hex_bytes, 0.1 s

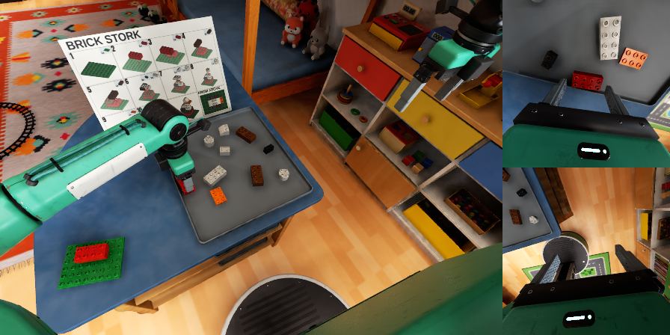R 393 300 400, 0 100 0, 93 0 37, 110. L -148 555 337, 0 100 0, 56 0 -83, 76. Base. Camera 607, 6 83 56, 100 -8 0

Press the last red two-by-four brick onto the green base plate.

800800800800800800000800800800800800800501800800800
